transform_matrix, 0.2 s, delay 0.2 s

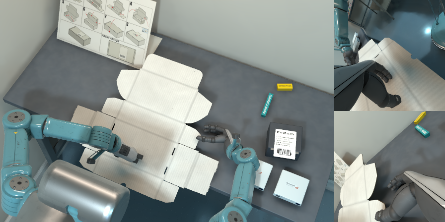R 679 -61 853, -20 97 -17, 84 8 -53, 70, tips 15 4 124, 21 89 125, 4 89 125. L 470 153 819, 30 33 -89, -23 94 27, 48, tips 15 -15 124, 21 -78 125, 4 -78 125. Base. Camera -143 -414 2454, 44 28 -85, 51 -86 -1
right matrix: 0.503 0.842 -0.198 0.679 0.246 0.080 0.966 -0.061 0.829 -0.534 -0.167 0.853; gripper: 0.070; thumb: 0.015 0.004 0.124; index: 0.021 0.089 0.125; middle: 0.004 0.089 0.125
left matrix: -0.927 -0.225 0.301 0.470 -0.120 0.935 0.332 0.153 -0.357 0.272 -0.894 0.819; gripper: 0.048; thumb: 0.015 -0.015 0.124; index: 0.021 -0.078 0.125; middle: 0.004 -0.078 0.125
base: 0.000 0.000 0.000

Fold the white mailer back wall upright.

right matrix: 0.531 0.825 -0.194 0.675 0.229 0.081 0.970 -0.007 0.816 -0.560 -0.146 0.853; thumb: 0.016 0.004 0.124; middle: 0.004 0.090 0.125
left matrix: -0.928 -0.227 0.294 0.471 -0.121 0.933 0.339 0.155 -0.351 0.279 -0.894 0.816; gripper: 0.053; index: 0.022 -0.083 0.125; middle: 0.004 -0.081 0.126
